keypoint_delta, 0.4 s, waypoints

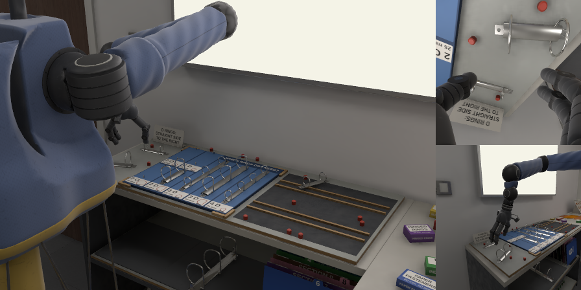R -347 711 1895, 9 95 30, -98 2 21, 95, tips 0 -60 177, 15 58 178, -15 58 178. Base. Camera 1599, 0 36 93, 100 1 0

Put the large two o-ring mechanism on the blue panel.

R456496454504500499495500503t500500500i500500500m500500500 B500500500
